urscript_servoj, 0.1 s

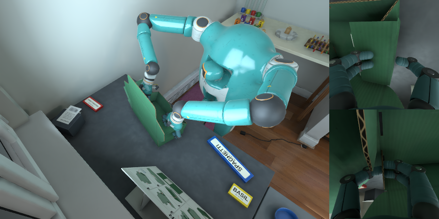R joints 85 71 -93 123 50 -59 -3, 467 -222 42, 43 3 -90, 1 100 4, 0, tips 0 -10 129, 12 5 130, -12 5 130. L joints 111 49 -110 105 107 -42 -24, 441 47 75, 0 -28 -96, 4 96 -28, 44, tips 0 32 130, 12 -29 129, -12 -29 129. Torso joints 467. Base. Camera 752 444 838, -36 -53 -77, -83 56 1
servoj([1.4829, 1.2454, -1.6219, 2.1506, 0.8680, -1.0324, -0.0484]) # right
rq_move(255) # right
set_thumb([0.000, -0.010, 0.129]) # right
set_index([0.012, 0.005, 0.130]) # right
set_middle([-0.012, 0.005, 0.130]) # right
servoj([1.9450, 0.8489, -1.9253, 1.8279, 1.8665, -0.7313, -0.4272]) # left
rq_move(166) # left
set_thumb([0.000, 0.032, 0.130]) # left
set_index([0.012, -0.029, 0.129]) # left
set_middle([-0.012, -0.029, 0.129]) # left
set_torso([0.467])
set_base([0.000, 0.000, 0.0000])

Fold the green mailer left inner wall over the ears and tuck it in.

servoj([1.4821, 1.2530, -1.6246, 2.1422, 0.8788, -1.0210, -0.0629]) # right
set_thumb([0.000, -0.010, 0.128]) # right
set_index([0.012, 0.004, 0.129]) # right
set_middle([-0.012, 0.004, 0.130]) # right
servoj([1.9480, 0.8364, -1.9310, 1.8213, 1.8609, -0.7358, -0.4186]) # left
rq_move(152) # left
set_index([0.012, -0.034, 0.133]) # left
set_middle([-0.012, -0.036, 0.133]) # left
set_base([0.000, 0.000, -0.0001])
